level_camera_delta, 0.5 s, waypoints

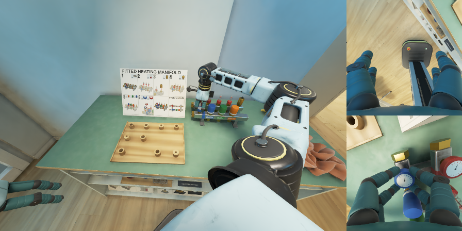R 158 442 522, 0 100 0, 35 0 94, 15, tips 19 -15 129, 19 16 130, -19 16 130, -19 -15 130. L -347 343 33, 0 100 0, 75 0 66, 112, tips 19 66 131, 19 -66 131, -19 -66 131, -19 66 131. Base. Head -41 44. Camera 551, 0 69 72, 100 0 0

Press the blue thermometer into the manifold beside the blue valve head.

R500500500500500500513t500491501i500509501m500508501r500491501 L500500500 B500500500
